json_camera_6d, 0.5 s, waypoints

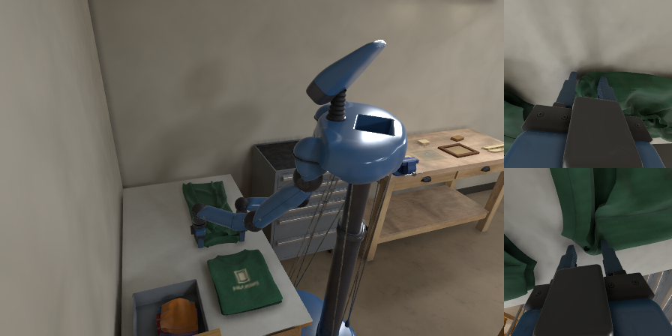R -62 376 1794, -5 84 54, -24 -54 81, 48. L -278 399 1737, -5 84 54, -25 -54 81, 42. Base. Camera 1206, 3 -88 -48
{"right": {"position": [-0.062, 0.376, 1.794], "rotation": [-0.968, 0.095, -0.230, -0.245, -0.535, 0.809], "gripper": 0.048}, "left": {"position": [-0.278, 0.399, 1.737], "rotation": [-0.968, 0.091, -0.235, -0.246, -0.537, 0.807], "gripper": 0.042}, "base": [0.000, 0.000, 0.000]}

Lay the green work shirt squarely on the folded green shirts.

{"right": {"position": [-0.062, 0.375, 1.794], "rotation": [-0.968, 0.085, -0.236, -0.244, -0.528, 0.813], "gripper": 0.039}, "left": {"position": [-0.279, 0.399, 1.737], "rotation": [-0.968, 0.091, -0.235, -0.246, -0.536, 0.807], "gripper": 0.036}, "base": [0.000, 0.001, -0.001]}
